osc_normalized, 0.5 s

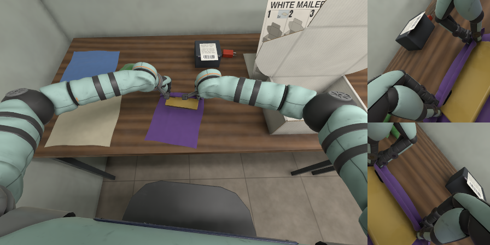R 551 -6 23, -2 0 -100, 98 17 -2, 0, tips 13 32 105, 18 41 105, 4 38 106. L 554 129 23, -2 1 -100, -95 32 2, 0, tips 13 -32 106, 18 -41 105, 3 -38 105. Base. Head 6 54. Camera 131 8 565, 47 6 -88, 10 -100 -1

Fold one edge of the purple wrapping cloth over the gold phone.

[-0.076, 0.010, 0.019, -0.021, 0.118, 0.000, 0.26, -0.024, -0.284, 0.102, 0.015, 0.252, 0.063, -0.007, 0.185, 0.039, -0.074, 0.000, 0.014, 0.037, 0.107, -0.005, 0.28, -0.024, 0.293, 0.108, 0.018, -0.244, 0.067, -0.006, -0.185, 0.035, 0.000, 0.000, 0.000, 0.000, 0.000]
